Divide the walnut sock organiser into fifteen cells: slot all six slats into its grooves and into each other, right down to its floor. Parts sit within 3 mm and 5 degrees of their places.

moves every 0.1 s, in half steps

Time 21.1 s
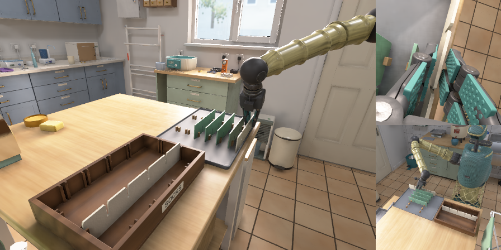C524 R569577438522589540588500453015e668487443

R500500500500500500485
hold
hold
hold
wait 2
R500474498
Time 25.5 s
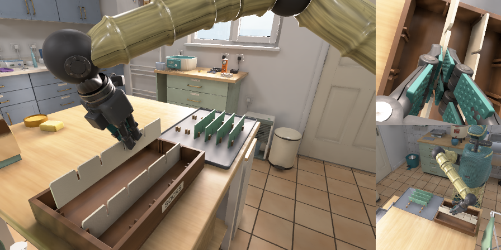C524 R469562361522588543588500453004e561474384

R500510500
R500510500
R499510496
R499510494
R499510496498500500500
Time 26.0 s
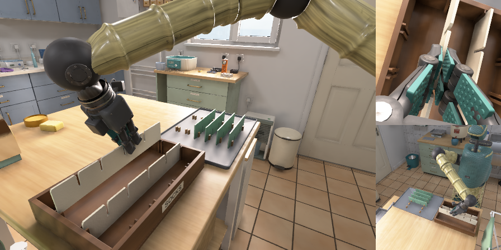C524 R469564361522588543588500453004e560475384

R500510500
R500510502498500500500
R500510500
R500510500499500502500
R500510500
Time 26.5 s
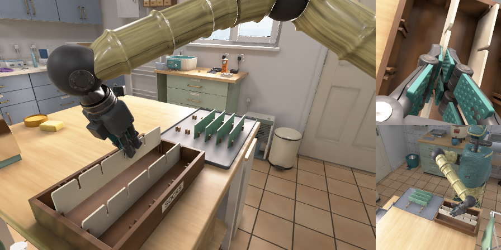C524 R469567361522588541589500453004e560476385

R500510502
R500512502
R500512500
R500510500e498510507
R500510500
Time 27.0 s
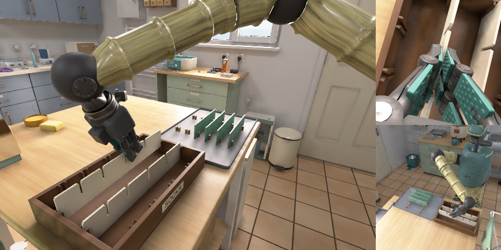C524 R469571361521589541589500454004e559478386

R500510500
R500510500
R500512500
R500512500498500500500
R500512500
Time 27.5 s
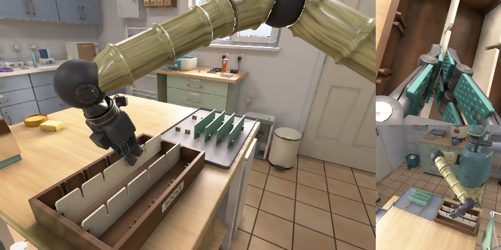C524 R469574361521589540589500454004e559480387

R500510500
R500510500
R500510500
R500512500
R500512500
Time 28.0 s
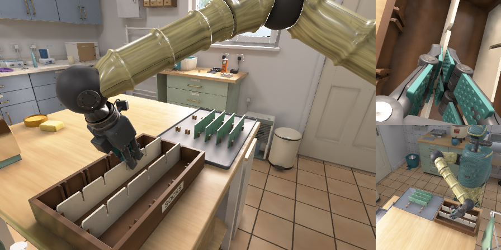C524 R469576361521589540589500454004e558481387

R500510500
R498500500500500500500
hold
R500500500
hold
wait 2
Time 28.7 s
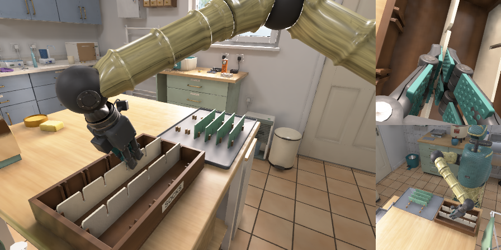C524 R469576361521589540589500454004e558481387

R500500500500500500518
hold
hold
hold
hold
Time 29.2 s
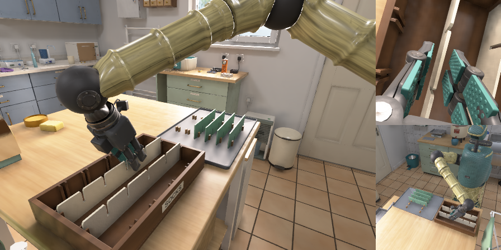C524 R469576361521589540589500453024e558481387

R500484498
R500460498
R503432503
R509408510
R525408537
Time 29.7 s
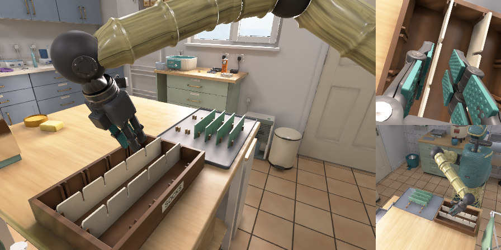C524 R470560363521589540589501454024e562474387

R545428567502500500500
R561454590501500498500
R567474599e574482566
R567488599501502498500e574490568
R568494601e573492563
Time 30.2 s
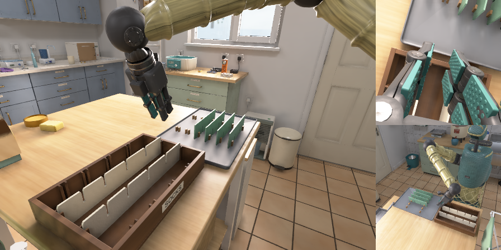C524 R487550388521589541588500453024e582466402

R568498601503500497500e574496558
R570500600
R568500601
R568498601
R567498599501500498500
